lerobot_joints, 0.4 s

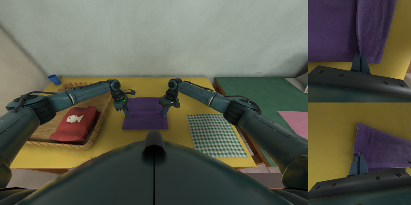R joints 59 17 -75 61 82 -82 -168, 486 -65 30, -25 24 -94, -42 85 33, 4. L joints 64 32 -87 67 95 -76 -59, 481 168 28, -25 -25 -94, -97 4 25, 3. Torso joints 445. Base. Head 0 50. Camera 106 0 588, 64 0 -76, 0 -100 0
{"right_j1.pos": 59.0, "right_j2.pos": 16.8, "right_j3.pos": -75.5, "right_j4.pos": 60.8, "right_j5.pos": 82.2, "right_j6.pos": -81.8, "right_j7.pos": -167.9, "right_grip.pos": 3, "left_j1.pos": 64.4, "left_j2.pos": 31.9, "left_j3.pos": -87.3, "left_j4.pos": 67.1, "left_j5.pos": 94.8, "left_j6.pos": -75.8, "left_j7.pos": -58.9, "left_grip.pos": 3, "t1.pos": 444.8, "forward.pos": 0.0, "left.pos": 0.0, "turn_left.pos": 0.0, "pan.pos": 0.0, "tilt.pos": 49.9}

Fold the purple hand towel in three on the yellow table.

{"right_j1.pos": 59.0, "right_j2.pos": 16.9, "right_j3.pos": -75.4, "right_j4.pos": 60.9, "right_j5.pos": 82.3, "right_j6.pos": -81.9, "right_j7.pos": -167.7, "right_grip.pos": 17, "left_j1.pos": 64.4, "left_j2.pos": 31.7, "left_j3.pos": -87.2, "left_j4.pos": 66.8, "left_j5.pos": 94.8, "left_j6.pos": -75.9, "left_j7.pos": -59.1, "left_grip.pos": 16, "t1.pos": 444.7, "forward.pos": 0.0, "left.pos": 0.2, "turn_left.pos": 0.0, "pan.pos": 0.0, "tilt.pos": 49.8}
